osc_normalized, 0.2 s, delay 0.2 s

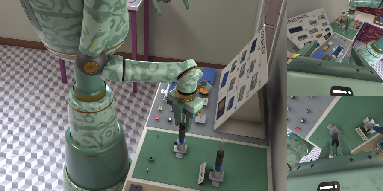R 209 -337 117, 0 0 -100, 31 -95 0, 33. L 428 120 306, -14 -90 -41, -97 21 -13, 110. Base. Camera -324 -1104 952, 36 71 -61, 89 -45 0

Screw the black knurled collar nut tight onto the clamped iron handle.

[0.002, 0.003, 0.001, -0.002, 0.000, 0.631, 0.41, 0.000, 0.000, 0.000, 0.000, 0.000, 0.000, -1.00, 0.000, 0.000, 0.000]
